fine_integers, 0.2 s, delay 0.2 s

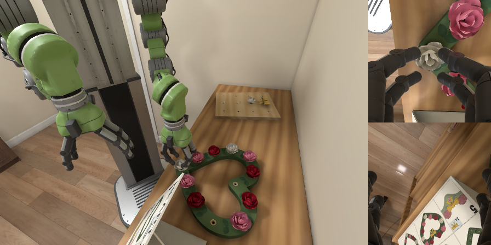R 388 -107 205, 1 1 -100, 31 95 1, 126, tips 18 -74 147, 18 74 147, -18 74 147, -18 -74 147. L 400 104 69, 0 0 -100, 78 62 0, 21, tips 18 17 147, 18 -19 146, -18 -18 147, -18 19 146. Base. Camera 773 -41 512, -73 34 -58, 48 87 -8
38783,-10720,20515,4907,30923,126,12610,1842,-7384,14667,1842,7366,14673,-1842,7366,14673,-1842,-7366,14673,39979,10367,6898,-13624,-28275,9,2063,1837,1742,14661,1842,-1921,14634,-1842,-1832,14661,-1842,1889,14626,0,0,0

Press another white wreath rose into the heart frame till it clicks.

38779,-10713,20539,4908,30923,126,12610,1842,-7381,14669,1842,7362,14674,-1842,7362,14675,-1842,-7362,14674,39960,10456,6580,-13626,-28282,10,1305,1837,1442,14661,1842,-1481,14695,-1842,-1432,14661,-1842,1425,14637,-9,-8,0
